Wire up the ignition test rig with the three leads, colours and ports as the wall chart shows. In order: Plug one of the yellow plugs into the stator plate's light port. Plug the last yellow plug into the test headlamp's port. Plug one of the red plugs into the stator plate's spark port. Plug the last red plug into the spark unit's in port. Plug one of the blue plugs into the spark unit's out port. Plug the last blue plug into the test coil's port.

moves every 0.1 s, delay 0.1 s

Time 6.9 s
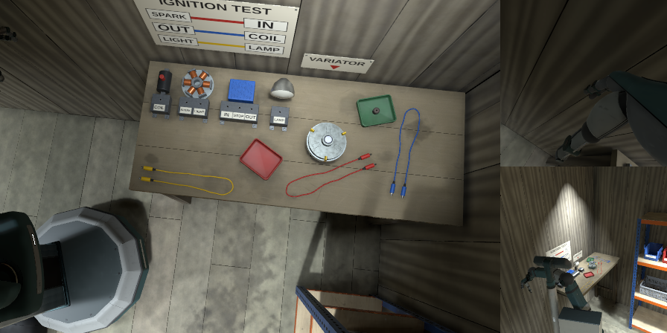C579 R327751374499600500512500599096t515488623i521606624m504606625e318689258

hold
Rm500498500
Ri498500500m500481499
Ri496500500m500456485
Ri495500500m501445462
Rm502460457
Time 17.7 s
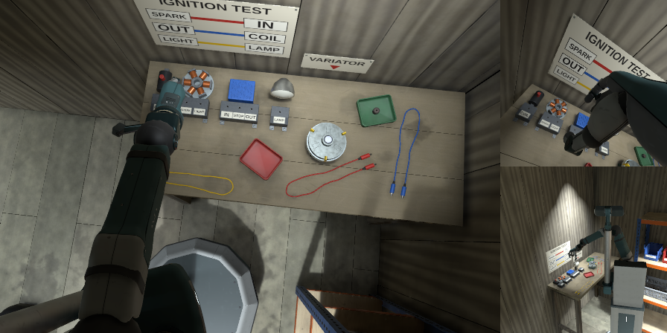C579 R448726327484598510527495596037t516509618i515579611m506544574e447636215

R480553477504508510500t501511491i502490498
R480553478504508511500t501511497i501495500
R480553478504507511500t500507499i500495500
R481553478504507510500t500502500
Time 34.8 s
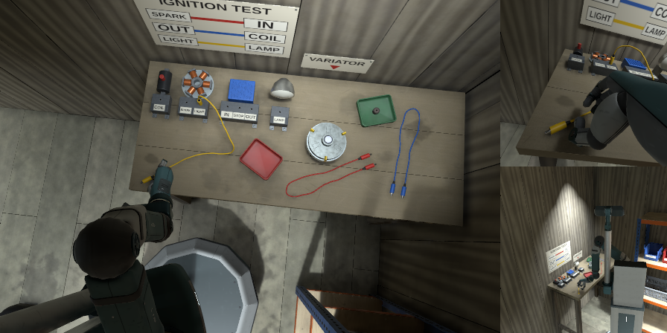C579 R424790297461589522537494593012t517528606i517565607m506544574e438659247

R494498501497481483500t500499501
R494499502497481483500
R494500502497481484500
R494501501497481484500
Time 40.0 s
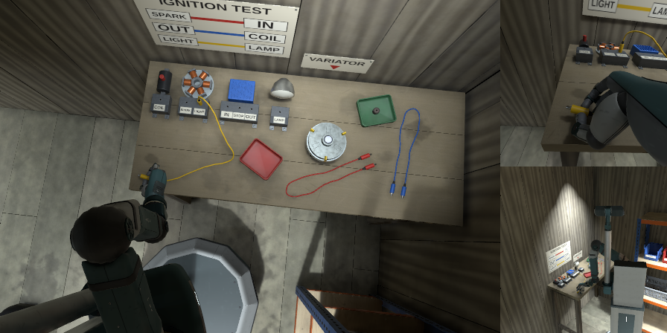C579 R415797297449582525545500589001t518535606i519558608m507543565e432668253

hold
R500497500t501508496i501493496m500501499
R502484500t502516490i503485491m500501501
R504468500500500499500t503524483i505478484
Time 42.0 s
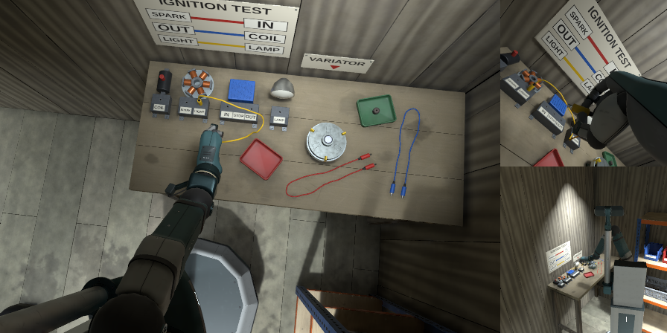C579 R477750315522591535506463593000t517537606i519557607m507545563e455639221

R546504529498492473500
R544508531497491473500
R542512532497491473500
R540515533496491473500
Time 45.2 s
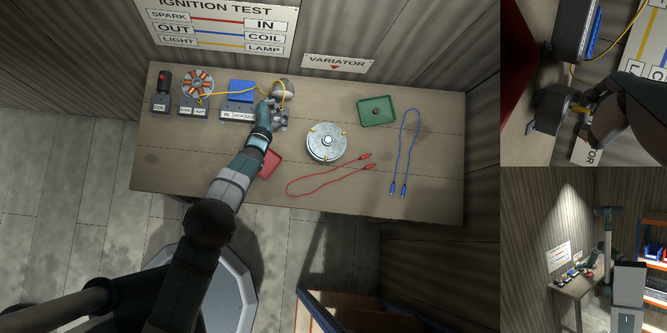C579 R521787349577549541458490590000t516537606i519557607m507545563e476687257

R500504499
R500505498
R500507498
R500509498
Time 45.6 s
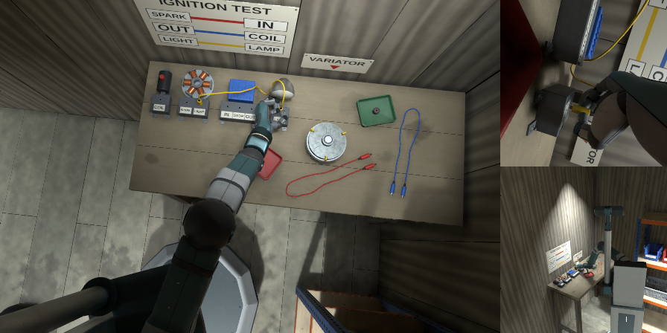C579 R521788349577549541458490590000t516537606i519557607m507545563e476687257

R500511498
R500511498
R499511498
R500513498
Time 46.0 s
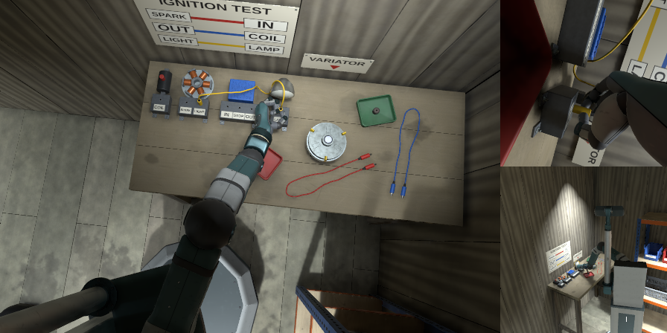C579 R521789349577549541459489590000t514537605i519557608m507545563e477689258

hold
hold
hold
R500505499
R500501499t506519488i504481487
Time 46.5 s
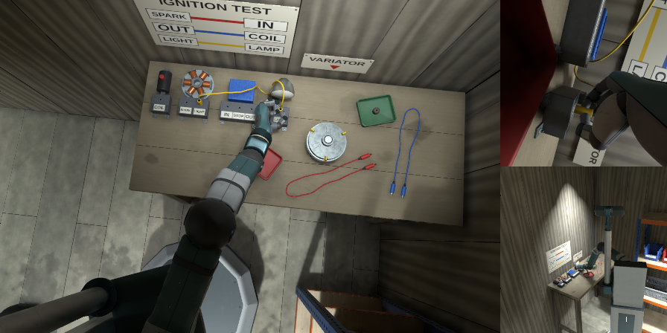C579 R521790348577549541459489590000t513538605i519557608m507545563e477689258

R500500499t502507497i501492497
Rt499499500i500501500
R501500499t499497500i500502500
Rt500495499i500504499
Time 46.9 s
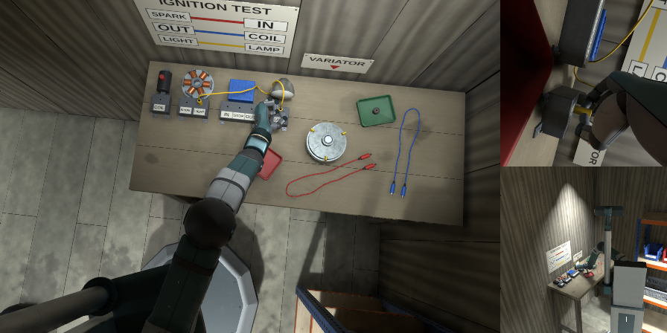C579 R521789348577550541458490590000t513536606i518558609m507545563e476688258

Rt501489501i499510499m500499505
Rt503491502i498510499m500498507
Rt503496501i499506500m500498507
Rt503500500i500501500m499500506
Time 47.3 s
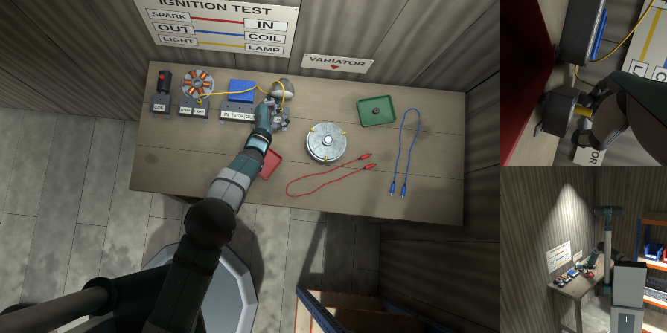C579 R521789348577550541458490590014t514526606i517568607m507543567e477688258

Ri500498500
R499499499
R498498498m500501502
R495497497500499500500
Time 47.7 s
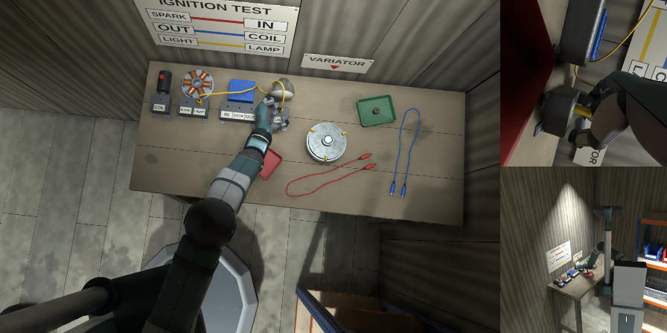C579 R521789348577549541458490590014t517526606i517568607m506543573e476688257

R488494494
R482490490500498500500
R480481486500498500500
R483473483499498501500
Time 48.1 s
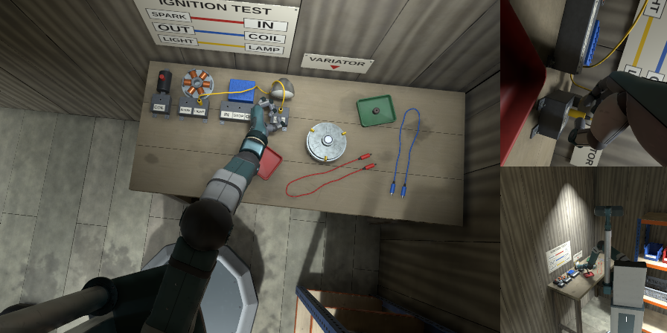C579 R516787346576550542457490590014t517526606i517568607m506544574e475684257

R495465476498501502500
R510462469497504503500
R528467467497508504500
R541476469496510505500
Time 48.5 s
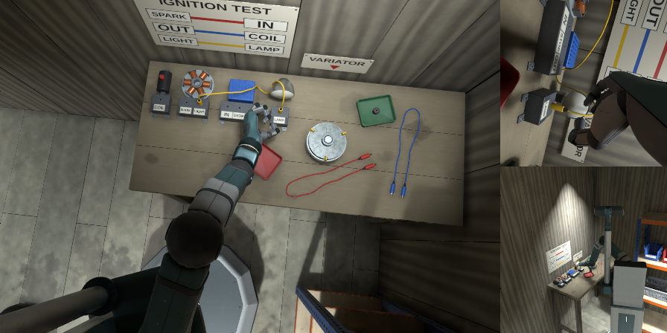C579 R514773336575552540458491590014t517526606i517568607m506544574e472668249

R550484473496511505500
R554490475497512505500
R556495477497512505500
R556499478497512505500
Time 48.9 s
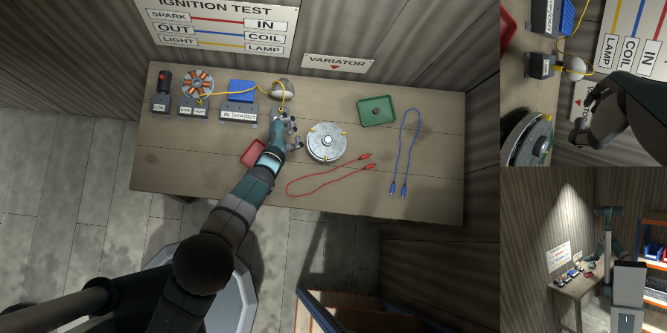C579 R533766324576559526473493596014t517526606i517568607m506544574e478661240

R556503479497511505500
R556506480497511505500
R556511481498511505500
R555515482498510504500
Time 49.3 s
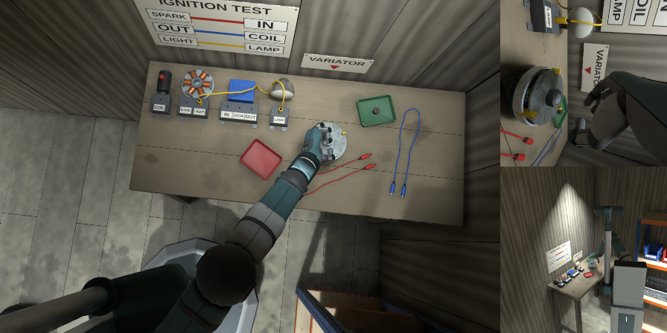C579 R556767315575566510490496599014t517526606i517568607m506544574e487663236

R553520483498509504500
R550525484498509504500
R544534487499508504500
R537540490499506503500
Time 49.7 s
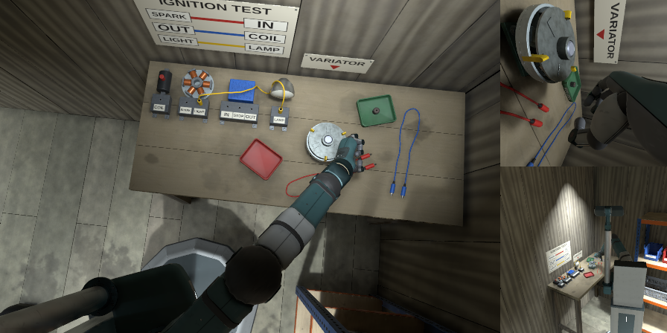C579 R578776308570571498504499600014t517526606i517568607m506544574e498674236

R523538493500504501500
R510530497
R503516499
R501505500500500500500
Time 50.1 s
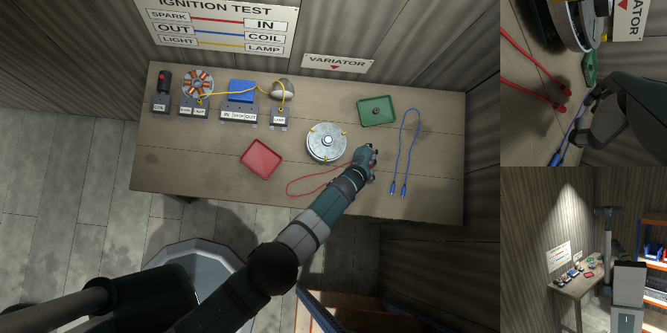C579 R589791304568573493511500599014t517526606i517568607m506544574e506688237

R500500500
R499500500
hold
hold
R499507499
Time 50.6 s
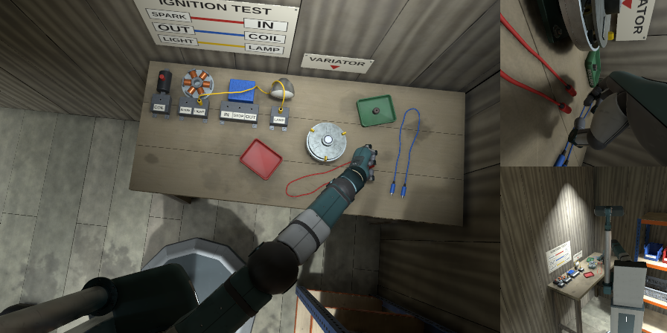C579 R589792304568573493511500599014t517526606i517568607m506544574e506690237

R498514499
R498515499
R499511499
R502506495
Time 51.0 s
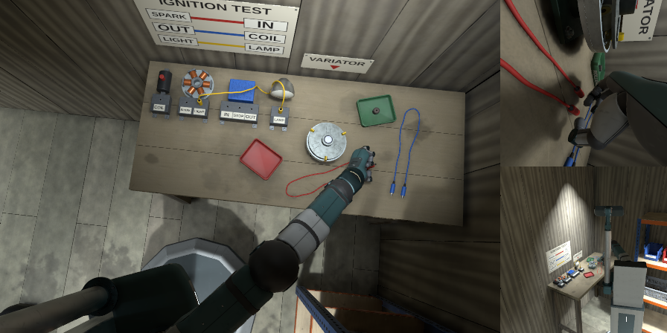C579 R588797304568573493511500599014t517526606i517568607m506544574e507693238

R504504490500501500500
R505502486500502500500
R505502486500502500500
R503504492
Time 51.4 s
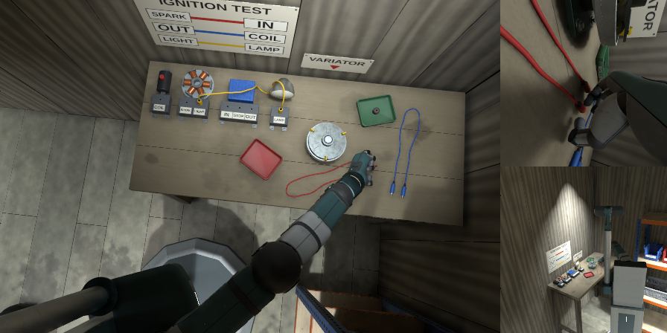C579 R590799300568573492512500599014t517526606i517568607m506544574e508693237

R500506499t501504500i501495500
R499505502
Rt501504500i501495500
Ri500495500
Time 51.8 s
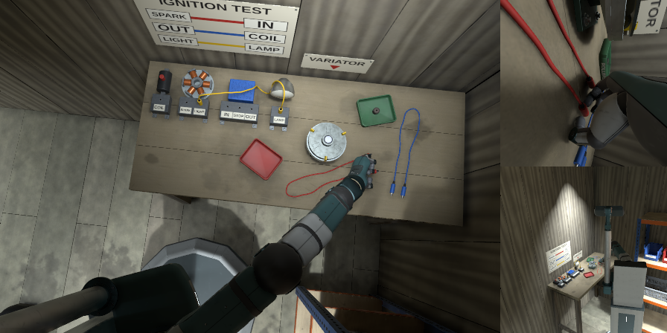C579 R590801299568573491513500599010t517529606i518564608m506544574e509694236

Rt500502500i500495500
Rt500502500i500495500
Rt500503500i500495500
Rt500503500i500495500
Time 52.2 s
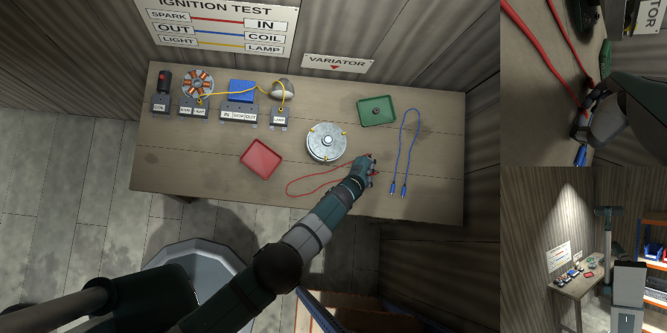C579 R590801299568573491513500599005t517532606i518560608m506544574e509694236

Rt501503498i501496498
Rt502513492i503487491m500500497
Rt503521486i505480484
Rt503523486i506478483m500500497
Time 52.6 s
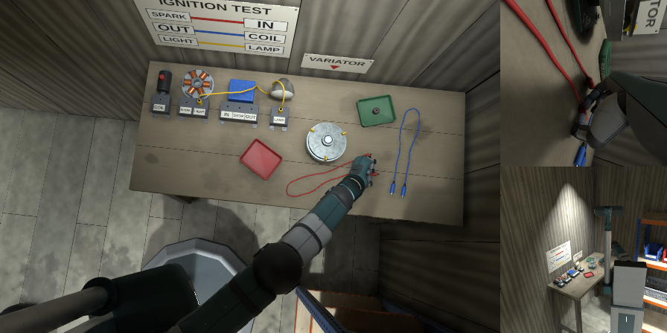C579 R590801299568573491513500599002t518534605i518558608m506544573e509694236

R500500499t503525485i506476482m500500497
R500497499m500500497
R501494500t503524484m500500497
R501489500t502523484i506477481m500500497
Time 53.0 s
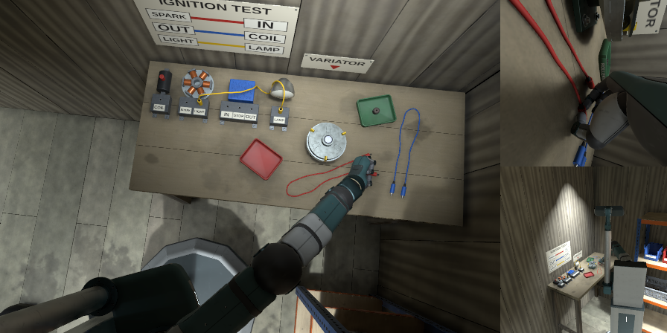C579 R590800299568573491513500599001t519535606i518558609m506544569e508694236

R500487500t501519488i505480485m500500497
R500490500t500516491i504483488m500500497
Rt500511493i503486491m500500497
Rt500511494i503487492m500500497
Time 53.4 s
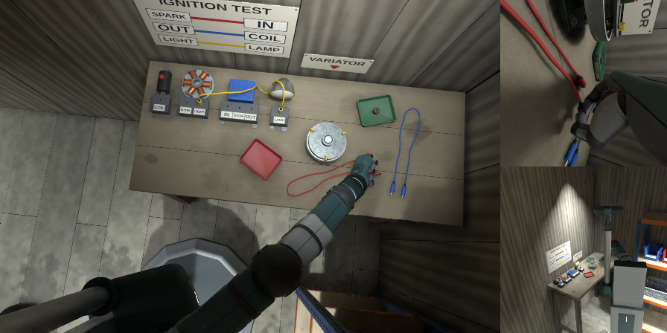C579 R590796299568573491513500599001t519535606i518558609m506544565e508691236

Ri503487491m500501498
R500497499
R499479498501501500500
R497457497503502500500
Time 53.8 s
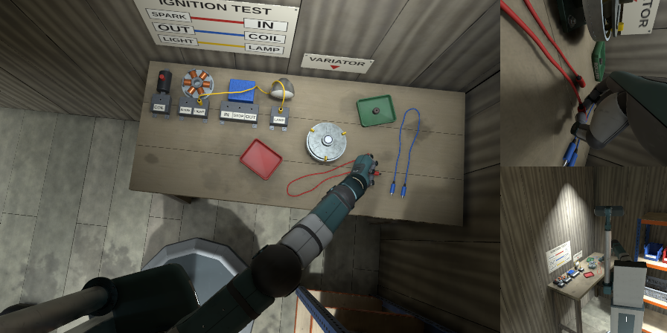C579 R590795299568573491513500599002t519535606i518558609m506545562e508690236

R496438497504502500500t500512493i503486490
R496430496504503501500
R496427496504503501500t500515491i503484488
R497426495505503501500t501517490i504481487
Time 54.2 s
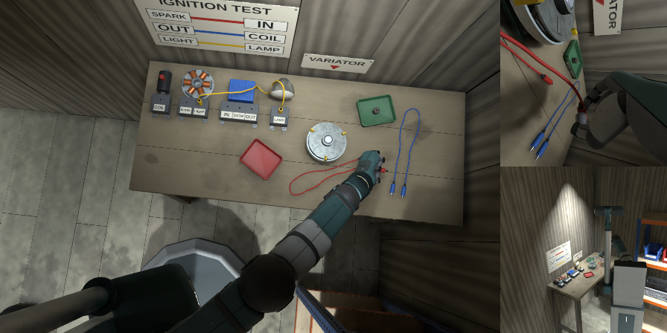C579 R589772298567574493516495599002t519535606i519558608m506545562e502673231

R497426495505503501500t501520488i503479484
R496426495504503501500t502522486i504477482
R496426495504503501500t503524484i506476480
R496426495505503500500i505476479
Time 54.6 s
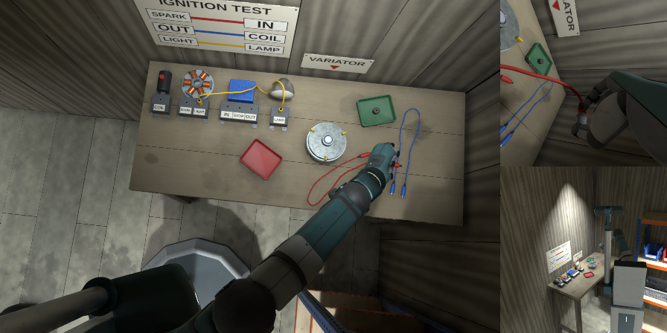C579 R587741296566575495520488597001t518535606i519558609m506545562e492655222

R497426495505503500500t503521487i505478483
R497427496504502501500t502517490i504481486m500501498
R496427496504502501500t501513493i503484489
R496426496505503500500t501511495i503487491
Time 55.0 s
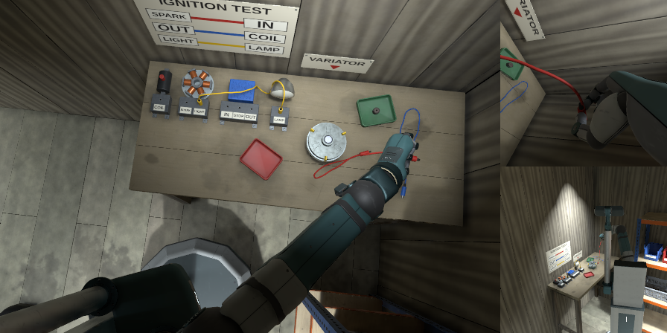C579 R585706294566575498524481595002t518535606i518558609m506546561e480642212

R495426495505503501500m500500501
R493427495505503502500
R486429494506503503500
R477432492506503505500
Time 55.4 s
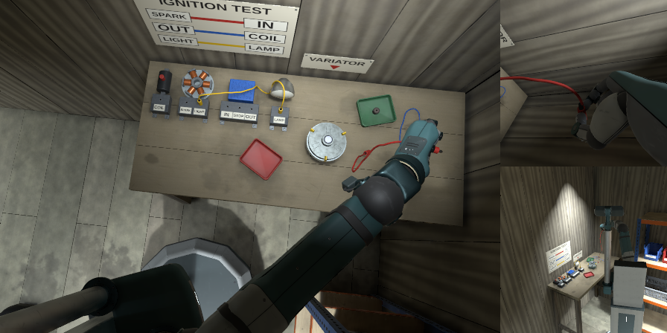C579 R583678293564577501528475593002t518535606i518558609m506546562e476639208

R462440490506504510500
R450451489506504513500t501512494i504486490m500499501
R440466492505503515500t501515492i504483488
R433479496504501515500t502517490i505481486
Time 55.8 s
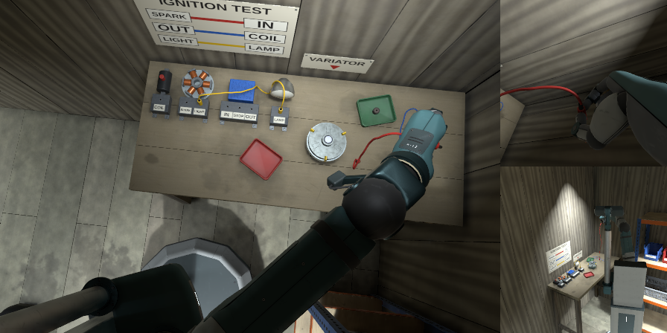C579 R567653289554584505536471589002t518534606i518558609m506546562e466634201

R429489503503499514500t502520488i505479484
R428496509502496513500t503522486i506477481
R428501514501494511500t503524484i506476479
R427504517500492510500
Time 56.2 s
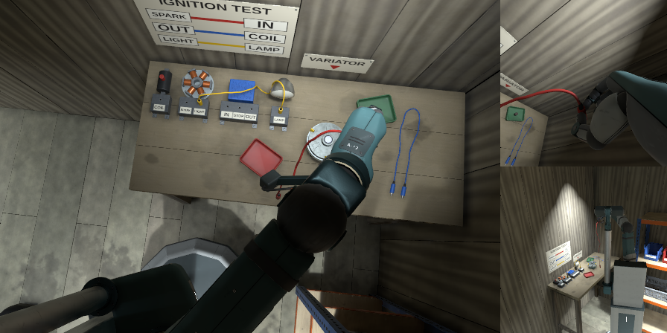C579 R538647289537592510540474588002t518535606i518557609m506545563e454630193

R427506519499491510500
R427507521499490510500
R426508521499490509500
R425508521498489509500
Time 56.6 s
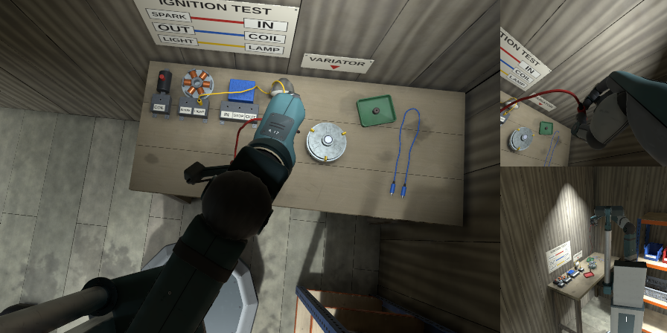C579 R508649295523596513532480592001t518535606i519558609m506545563e448629187

R425507521497489509500
R425507522497489508500
R424508522497489508500
R424508521496490508500
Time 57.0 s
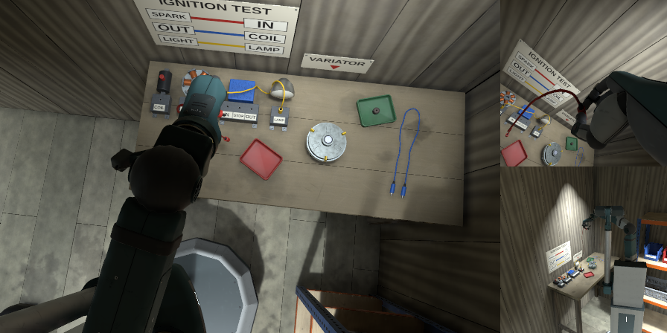C579 R478651303510599512520486597001t518535606i519558609m506545563e447629187

R424511521496491508500
R431518521496494509500
R461533515498503510500
R496546508501512511500
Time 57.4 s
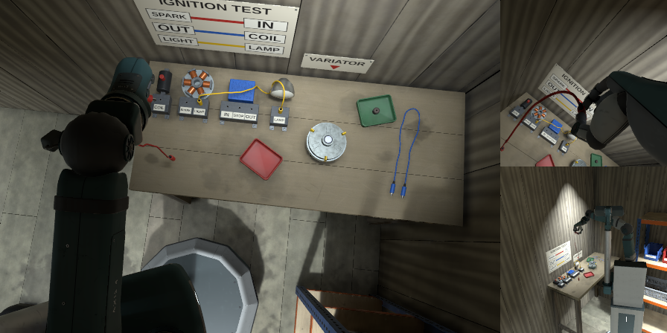C579 R449656311498600507510494599001t518535606i519558609m506545563e446630193

R527548500503518510500
R545543494504519508500
R553539492504519506500
R556539492504519505500
